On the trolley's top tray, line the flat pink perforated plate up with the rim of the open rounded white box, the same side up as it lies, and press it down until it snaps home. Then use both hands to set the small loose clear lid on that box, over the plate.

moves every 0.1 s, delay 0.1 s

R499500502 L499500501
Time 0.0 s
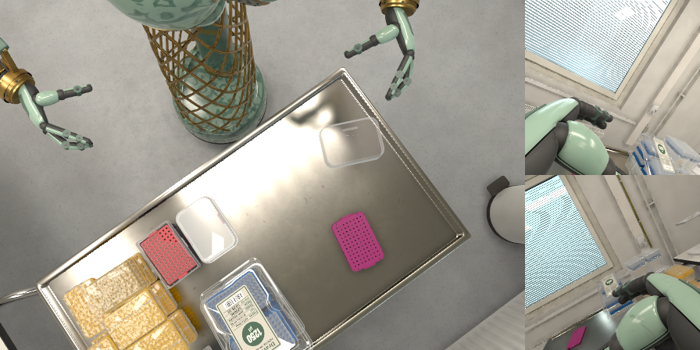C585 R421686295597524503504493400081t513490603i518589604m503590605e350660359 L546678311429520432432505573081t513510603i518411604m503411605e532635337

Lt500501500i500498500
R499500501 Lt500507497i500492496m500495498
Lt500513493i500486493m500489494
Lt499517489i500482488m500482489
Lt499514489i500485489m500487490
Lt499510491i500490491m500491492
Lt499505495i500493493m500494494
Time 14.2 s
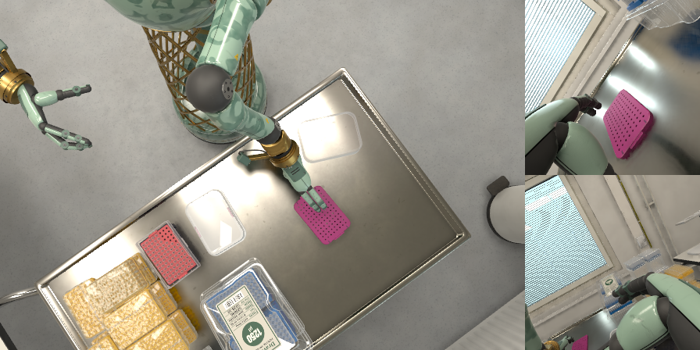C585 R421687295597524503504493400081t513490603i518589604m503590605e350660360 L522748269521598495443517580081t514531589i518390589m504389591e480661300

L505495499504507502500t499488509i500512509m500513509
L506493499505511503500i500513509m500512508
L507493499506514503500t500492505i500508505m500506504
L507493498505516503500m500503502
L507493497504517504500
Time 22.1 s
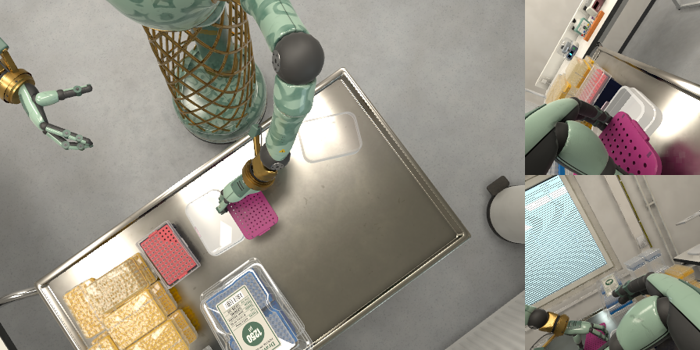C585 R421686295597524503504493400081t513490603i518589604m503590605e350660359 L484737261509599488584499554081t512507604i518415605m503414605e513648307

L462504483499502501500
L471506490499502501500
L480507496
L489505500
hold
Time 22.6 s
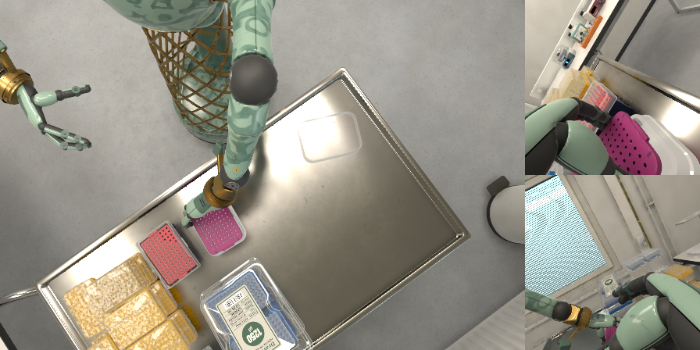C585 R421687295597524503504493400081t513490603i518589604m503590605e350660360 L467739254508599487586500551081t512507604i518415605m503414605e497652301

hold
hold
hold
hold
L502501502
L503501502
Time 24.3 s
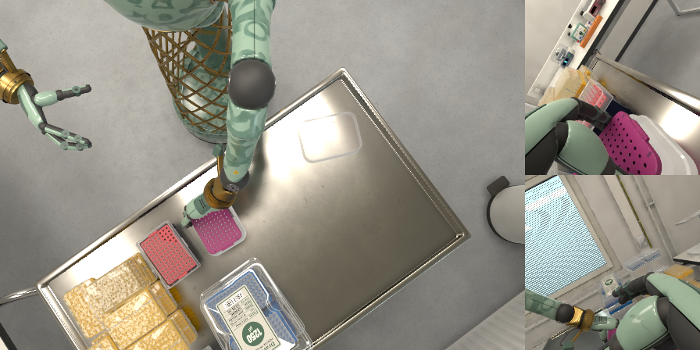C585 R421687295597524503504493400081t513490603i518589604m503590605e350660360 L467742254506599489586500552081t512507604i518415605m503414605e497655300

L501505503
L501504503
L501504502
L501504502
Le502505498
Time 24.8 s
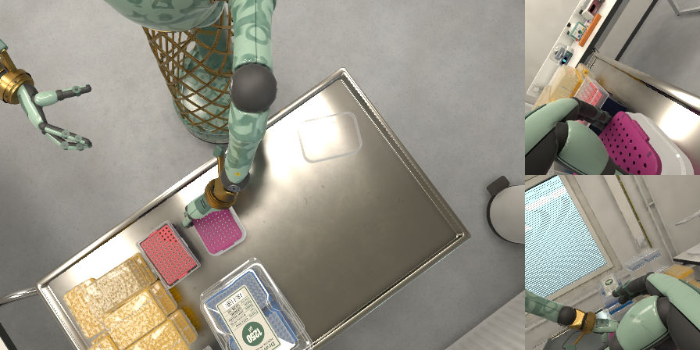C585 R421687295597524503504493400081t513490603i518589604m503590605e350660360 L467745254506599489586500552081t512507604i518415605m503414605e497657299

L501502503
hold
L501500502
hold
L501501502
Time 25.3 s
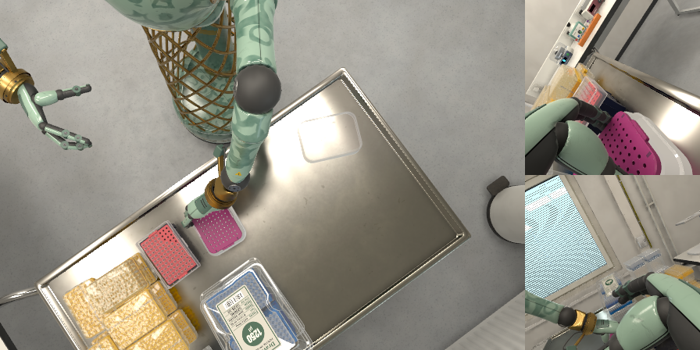C585 R421686295597524503504493400081t513490603i518589604m503590605e350660359 L467745254506599489586500552081t512508604i517415605m503414605e498658299

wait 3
Lt501480503i499515502m501505500
Lt500491502i500506501m500502500
Lt500501500i500499500m500499500
Lt500501500i500498500m500498501
Lt500502499i500498499m500497500
Lt500503499i500497499m500496499
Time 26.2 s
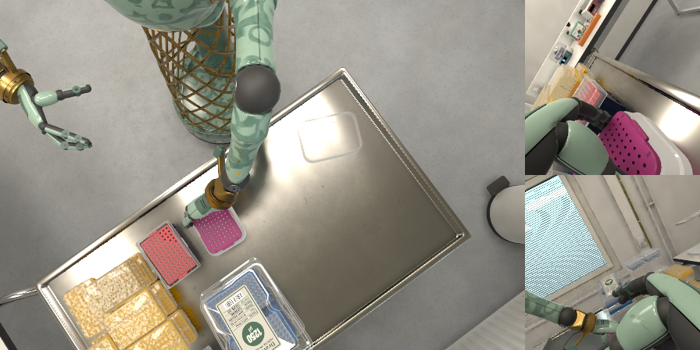C585 R421687295597524503504493400081t513490603i518589604m503590605e350660359 L467745254506599489586500552081t512510603i518412605m503412606e498658299

Lt500505498i500495498m500496498
Lt501504498i500494497
Lt501501499i500497498m500498499
hold
hold
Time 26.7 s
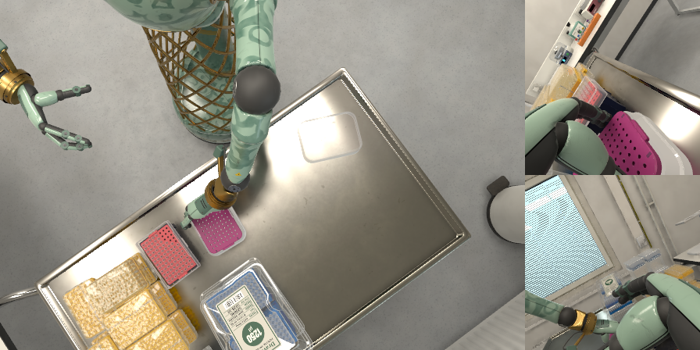C585 R421687295597524503504493400081t513490603i518589604m503590605e350660360 L467745254506599489586500552081t513514601i517410604m503408604e498658299

hold
hold
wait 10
L502494503
L503487503
L511487503501500499500
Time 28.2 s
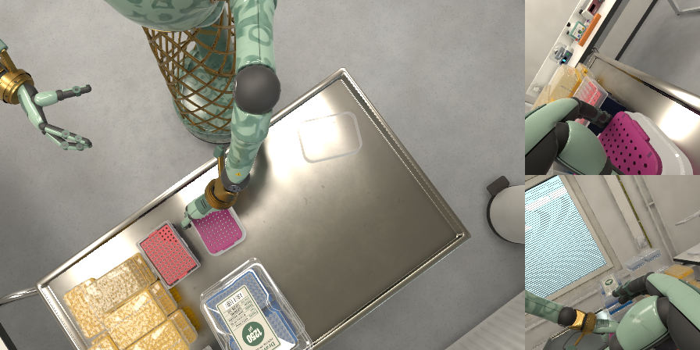C585 R421687295597524503504493400081t513490603i518589604m503590605e350660360 L467744254506599489586500552081t513513602i517411604m503408604e498657300

L522491503502500498500
L529494502502499497500
L530497502502499497500t501500500
L523502502502500497500
L515507502
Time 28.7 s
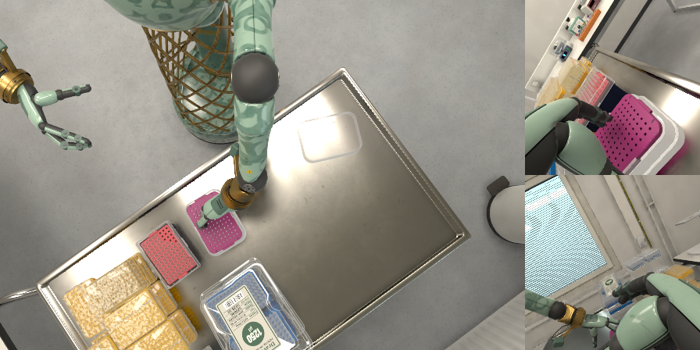C585 R421686295597524503504493400081t513490603i518589604m503590605e350660360 L479739254510599492585496552081t513513602i517410604m503408604e498652302

L508507502
hold
Lt500501500
hold
hold
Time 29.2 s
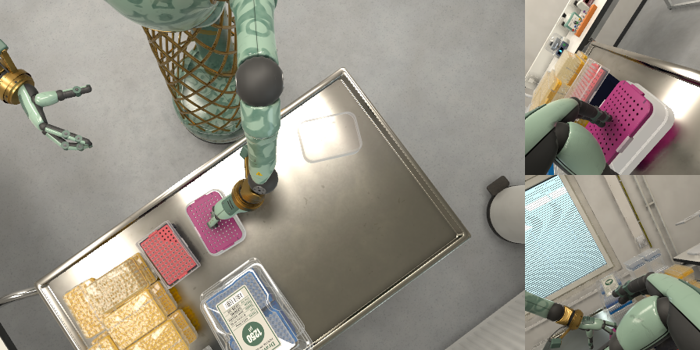C585 R421687295597524503504493400081t513490603i518589604m503590605e350660360 L483741254512599493585494552081t514513602i517410604m503408604e499653301

hold
Lt499500500
L501502501
L501504501
L501505502
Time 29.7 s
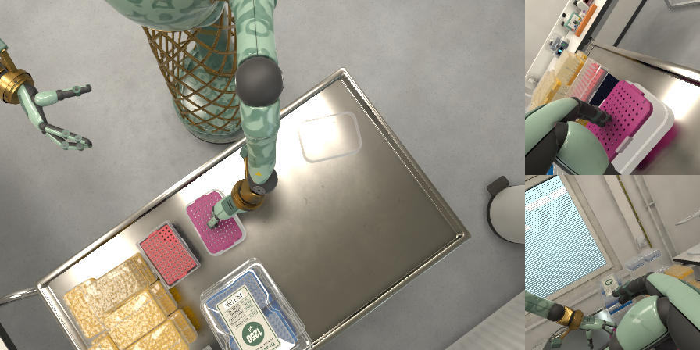C585 R421686295597524503504493400081t513490603i518589604m503590605e350660360 L483742254512599493585494552081t513514602i517410604m503408604e499654301

L501505502
L501506502
L501508502501500499500i501498498
L501509501i501498498
L501511501i501498498
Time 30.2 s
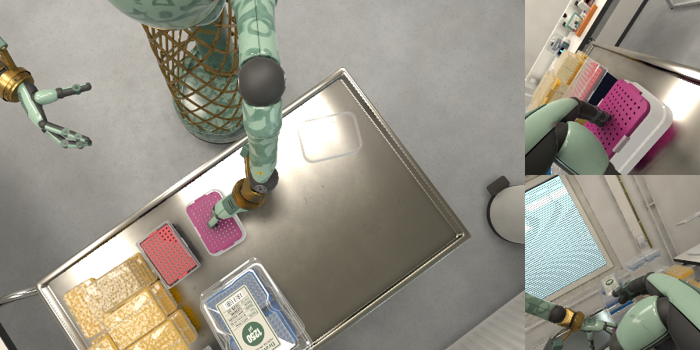C585 R421686296597524503504493400081t513490603i518589604m503590605e350660359 L483743255511599492585495552081t513514602i517409603m503407603e500655300

L501513501i501497497
L501514501m502501502
L501500499501500499500i501497496
L501500499502500498500m502501503
Li500500501
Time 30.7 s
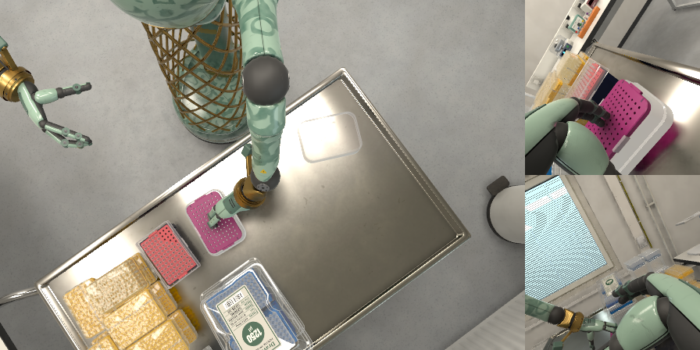C585 R421687295597524503504493400081t513490603i518589604m503590605e350660359 L482743254509599490585497553081t513514602i518406600m504407604e501656300

Li500501502m499499500
Li500502503
hold
L502498504502500498500t500506496i500495496m500491495
L502486504502499498500t500512493i500486490m500484489
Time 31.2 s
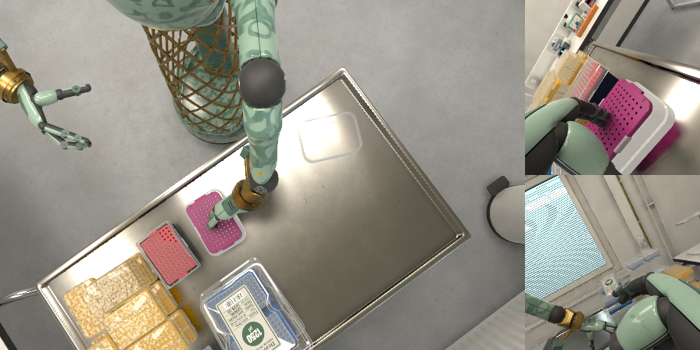C585 R421686295597524503504493400081t513490603i518589604m503590605e350660359 L482743254511599492585495552081t513514602i518407602m503407603e500656300

L505476505500497497500t499515490i500485489
L514473511499492495500t498510492m500490492
L522477516498487494500t500505495m500496497
L526487517497485493500i500499499m500499499
L526497517497486492500t501501499e520490510
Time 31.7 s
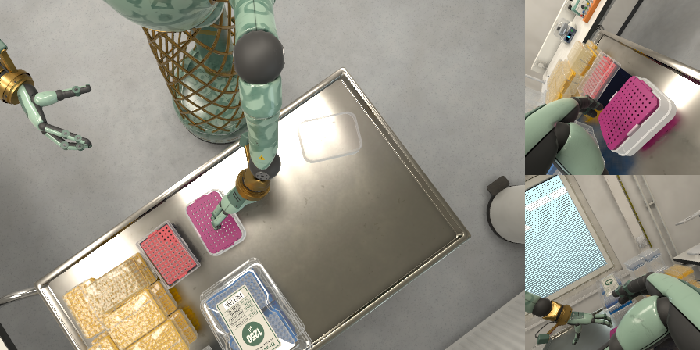C585 R421686295597524503505493400081t513490603i518589604m503590605e349660360 L490732258520598492576489564081t512529592i518392591m503391592e499644307

L523501516499488493500e501493505
L519502514500489494500e475494501
L518501512498489494500e466497500
L521499514497487493500
L525498517497484492500
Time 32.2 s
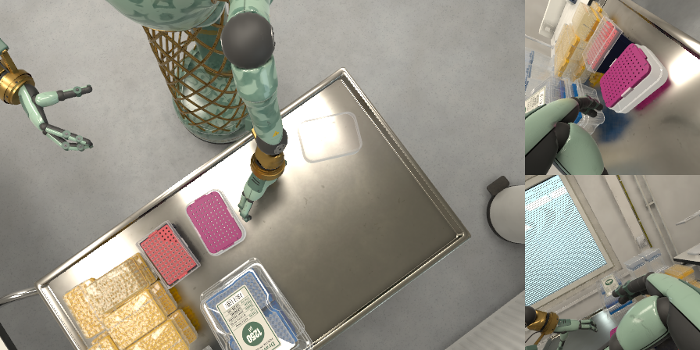C585 R421687295597524503504493400081t513490603i518589604m503590605e350660359 L502731265534594495557484580081t513529591i518392591m503391592e495639310

L526499518497484491500
L526500518497484491500
L526500518496484492500
L524501518496484492500e483510498
L522502519495484492500e487510497
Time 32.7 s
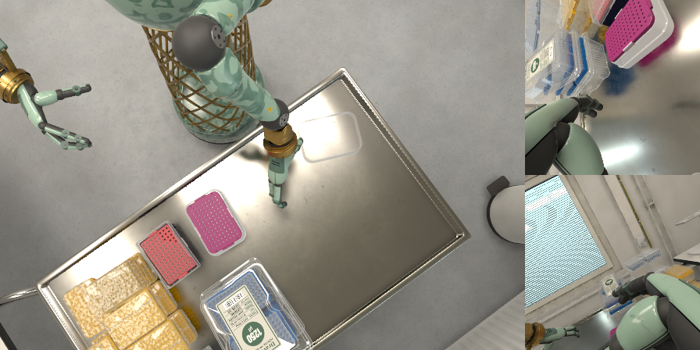C585 R421686295597524503504493400081t513490603i518589604m503590605e350660359 L517730275549587501527484595081t513529591i518392591m503391592e479642311

L519503521495484493500e487512497
R501500502 L515504523494485493500e485515497
L512506525492485493500e485518496
L508510527491486493500e486523493
L507515528491487493500e492527490
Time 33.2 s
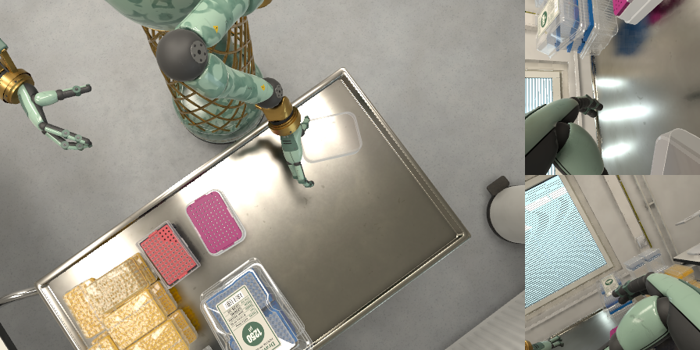C585 R421687295597524503504493400081t513490603i518589604m503590605e350660359 L525733288560580506495496600081t513529591i518392591m503391592e470652308

L511520524492490495500e508529483
L516522519494493497500e520529480
L517520512497496498500e524523483
L513515506e521516490
L507508503e511506495
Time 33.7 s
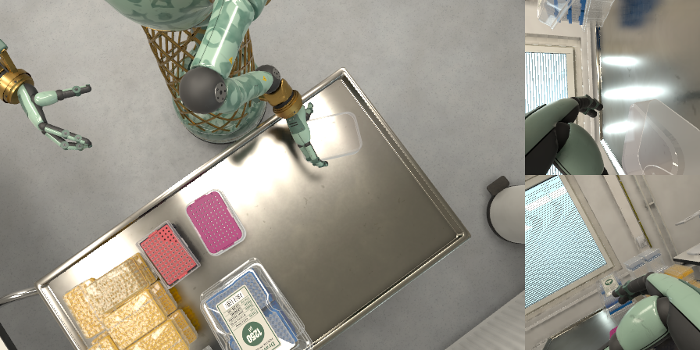C585 R421687295597524503504493400081t513490603i518589604m503590605e350660359 L532742296564577506484506598081t513529591i518392591m503391592e477664300

L502502502
hold
hold
hold
hold
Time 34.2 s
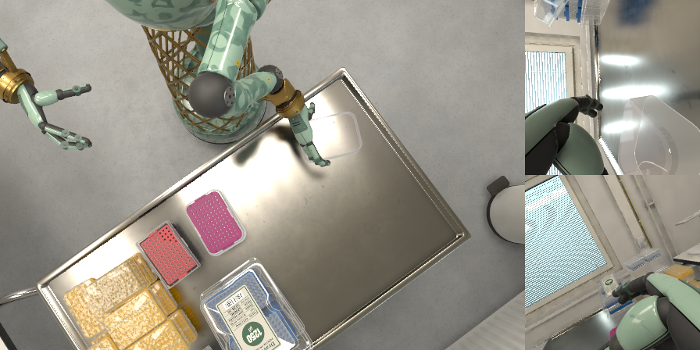C585 R421687295597524503504493400081t513490603i518589604m503590605e349660359 L532743297564577506484506598081t513529591i518392591m503391592e480666299

L501501500
L501501499
L501500500
hold
hold
L504511502499500500500
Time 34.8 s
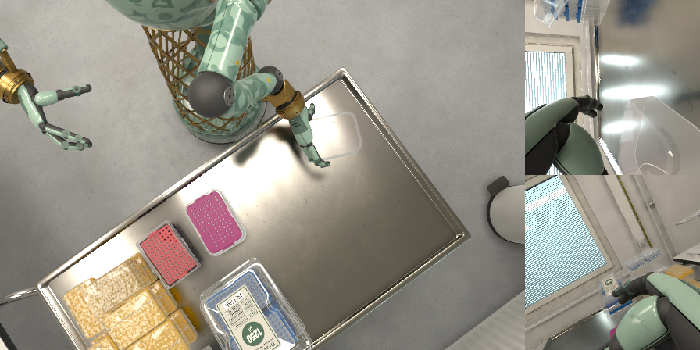C585 R421687295597524503504493400081t513490603i518589604m503590605e350660359 L532743296564577506484506598081t513529591i518392591m503391592e480665299

L508521502498501499500
L509522502
L508519502499501500500
L505511502
hold
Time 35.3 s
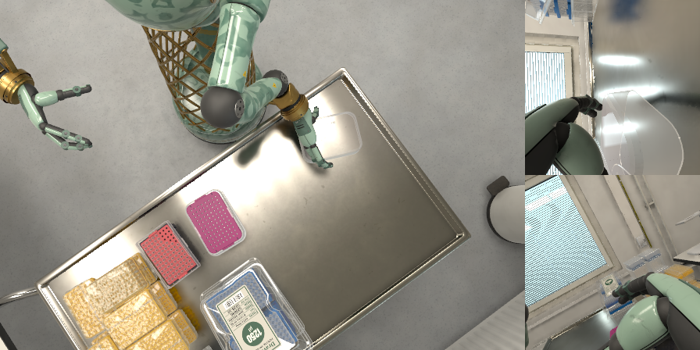C585 R421687295597524503504493400081t513490603i518589604m503590605e350660359 L536753297565576504485508599081t513529591i518392591m503391592e483676297

hold
hold
hold
hold
R504502500499500502500t500508501i500492501m500492500 Lt500493505i500508506m500508506
R506505499497500504500t500512501i500488501m500488500 Lt500488509i500512509m500512509
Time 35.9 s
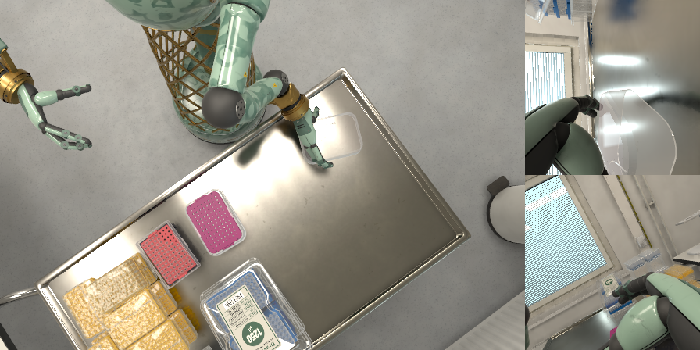C585 R421687295597524503504493400081t513490603i518589604m503590605e349660359 L536753297565576504485508599081t513529591i518392591m503391592e484677297

R509508497496501505500t500512501i500487501m500488500 Lt500489508i500512509m500512509
R511510496495501505500t500512500i500489500m500488500 Lt500496504i500504503m500512508
R513511495494501506500t500512500i500489500m500488500 Lt500504496m500499498
R514512494493501508500t500503500i500499500m500499500 Lt500502498i500506502
R514511496494500507500t500507500i500496500m500498500 Lt500497500i500507502m501498496
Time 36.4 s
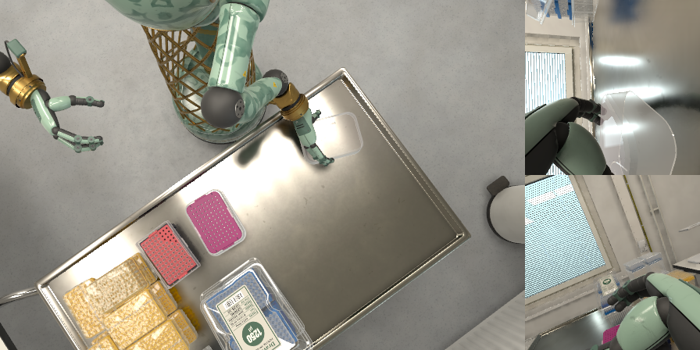C585 R425691292595533499504486401053t513506605i518571606m503573605e349666355 L535752297565576503485509599081t513523597i517399598m503403602e484677297

R511508498496500505500t500499500i500501500m500499500 Lt500496501i501503501m500499499
R508507498496501504500t500504500i500496500m500496500 Lt500496502i501503502m500502502
R508507498496502504500t500502500 Lt500497501i501503502m500503502
R511509496495501505500i500499500m500499500 Lt500499501i501506503m500504502
R514512494493501507500t500507499i500496499m500498499 L500501501t500498501i501507503m500503502
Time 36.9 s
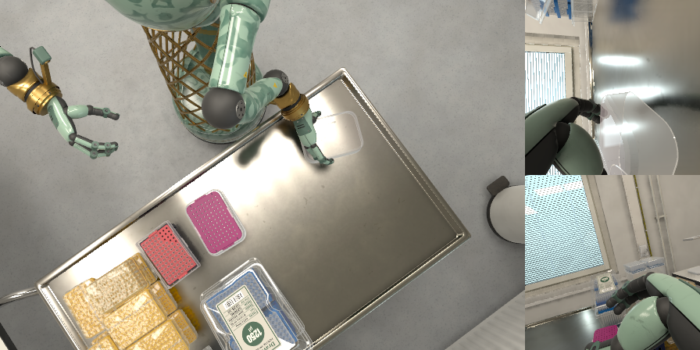C585 R430697290590542495505478403045t513511605i518568606m503569605e349682352 L536753297564576503485508599081t513520597i517401598m503402600e484677297

R516514494493501508500t500501500i500498500m500499500 L497502497500504500500t500498501
R516514494493501508500t500505500i500496500m500497500 L493502493500509500500m500502501
R515514494492501508500t500497500i500501500m500499500 L488502490501513500500
R515514493492501508500m500499500 L484502487501517500500
R515514493493502508500t500497500 L482501485500519500500
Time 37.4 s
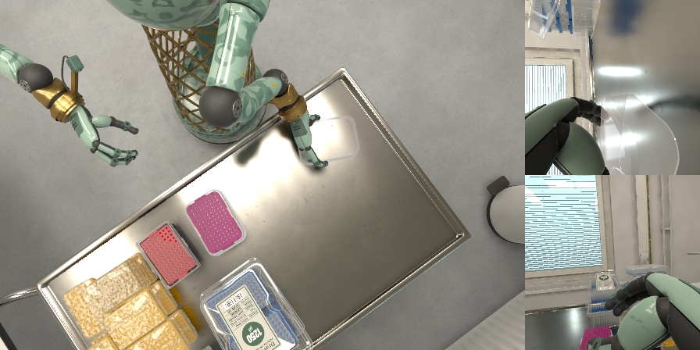C585 R437704286583554487508466406038t513515605i518565606m504567605e354692345 L532753294565576496496508600081t512518598i516405600m503406602e482678298

R515514494493502508500 L481501484500519500500
R515514494493501509500 L481502484500520500500
R515515494493501509500 L481502485500520500500e501498499
R515515494493501508500 L482501485500520500500e505496498
R515514494493501508500 L482501484500520500500
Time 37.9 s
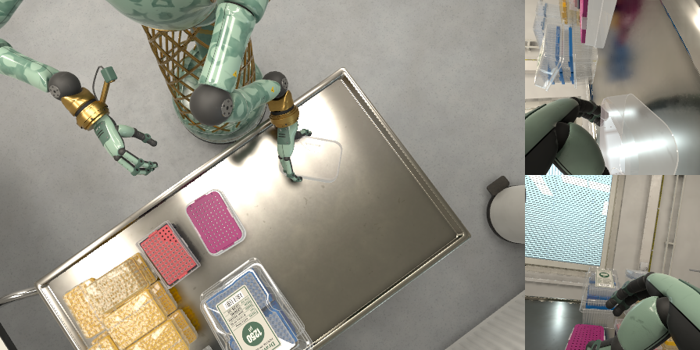C585 R445713281573564477512456411042t513512605i518567605m504567605e362701338 L522753285559576474531508595081t512518598i516405600m503406602e479679298

R515514494493501508500 L482501483500520500500
R514515494493501508500e518514494 L482501484500519500500e499498500
R513514494493501508500 L481501484500519500500e505496499
R513513495493501508500 L481501484500520500500e504496499
R512512496494501507500 L482501484500520500500e498500501
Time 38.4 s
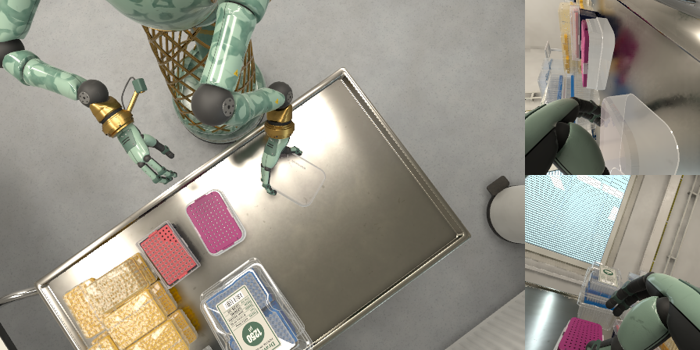C585 R452721277562571467518446417042t513512605i518567605m504567605e371708334 L511753275546576454563509577081t512518598i516405600m503406602e479677298

R510510496495501506500 L483501484500519500500t502499501i501503502e497501501
R508509497496501505500 L484501486500517499500
R507508497496500504500 L486501488500515499500
R506506498497500503500 L488501490500512500500
R505505498498500503500 L491502493500509500500
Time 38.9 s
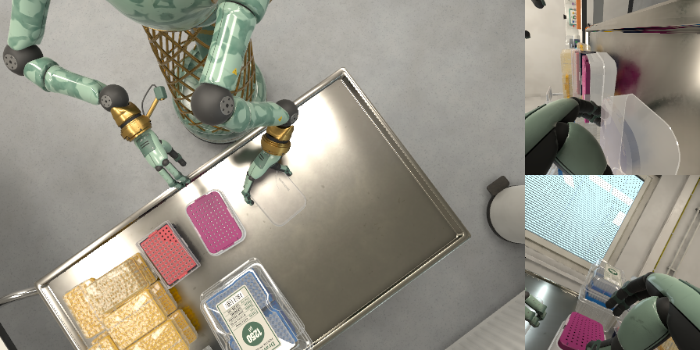C585 R458727274554574460523441423042t513512605i518567605m504567605e378712332 L502752267529576442584508553081t512518599i516404600m503406602e479677299

R502503499498500502500 L495502496500506500500
hold
R500500501
L499502500499500500500
hold
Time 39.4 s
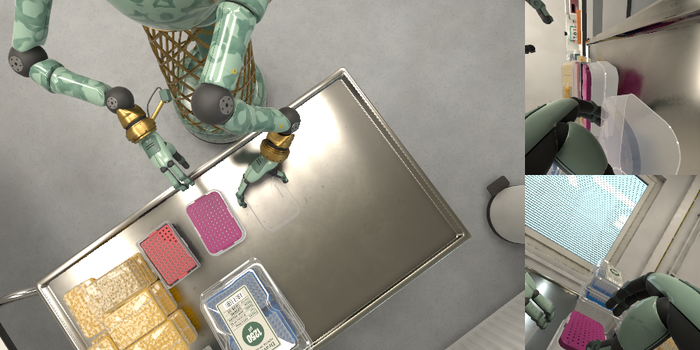C585 R459728273552574458525440424042t513512605i518567605m504567605e379713331 L500752265524577440589508545081t512518599i516404600m503406602e479677298

hold
L500500501
hold
hold
hold
L500500502
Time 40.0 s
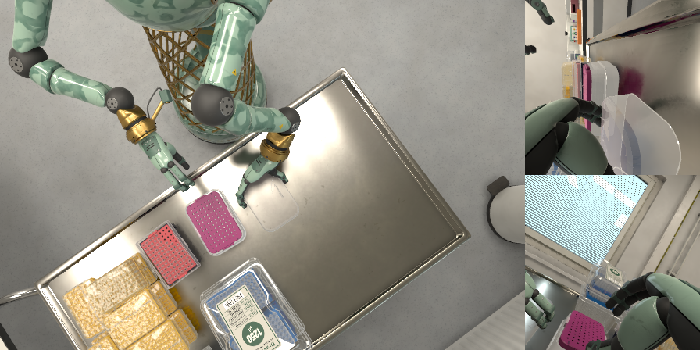C585 R459728273552574458525440424042t513512605i518567605m504567605e379713331 L500752265523576440589508545081t512518599i517404600m503406602e479677298

hold
L500500501t501497502i501506503m500503502
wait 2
Lt499498501i500503501m500501500
Lt500500499i500500499m500499499
Lt498501499i500498499m500497498
Lt500502499i500498499m500497498
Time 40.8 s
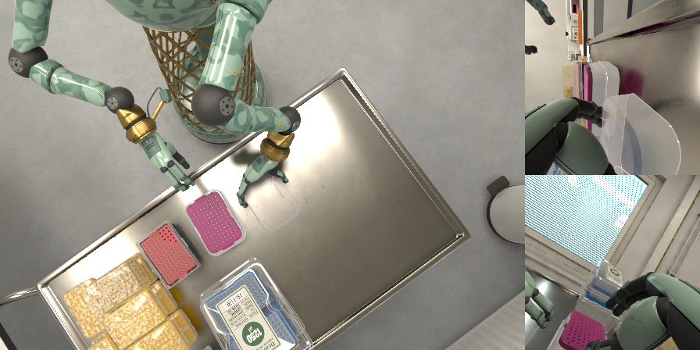C585 R459728273552574458525440424042t513512605i518567605m504567605e379713331 L500752265523576440589509545081t512518599i517404600m503407603e479677298

Lt501502499
hold
hold
Lt501500500i500501500
R500500502 L499494501
R502500503 L499484500
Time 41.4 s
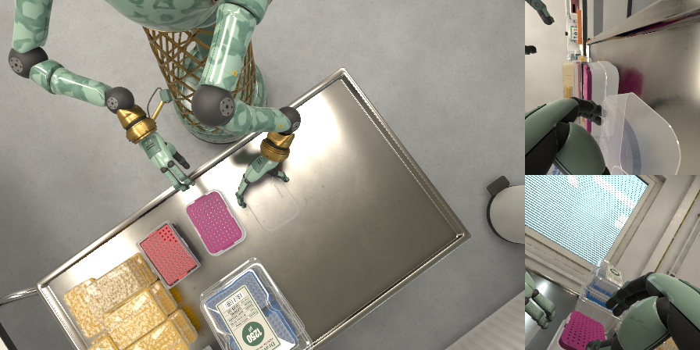C585 R459728273552574458525440424042t513512605i518567605m504567605e379713331 L500752265524576440589508545081t513520598i516402599m503404601e479677298

R503500505 L499476500501498501500t500499500m500499499e504472501
R504500506 L500472499502496504500i501499499m500498499
R505500507 L501476499504493507500i501499500
R505501507 L503487498506490510500m500498500
R506501507 L503495497507488511500
